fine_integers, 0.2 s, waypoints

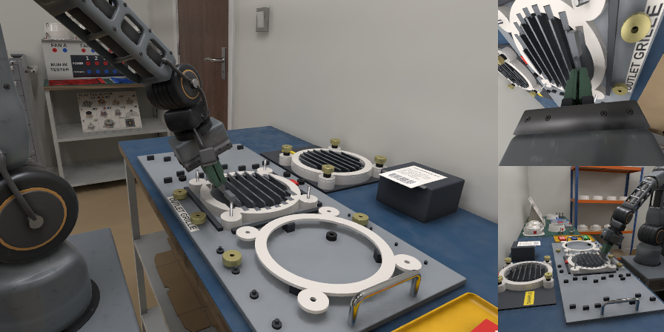R 372 97 874, 40 0 -92, -92 0 -40, 2. Base. Camera 132 -475 1129, 45 82 -35, 88 -47 3
37184,9746,87439,-19958,19987,-4115,152,0,0,0

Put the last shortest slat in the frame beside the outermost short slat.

37185,9761,87157,-19977,19953,-4117,3,16,-1,2
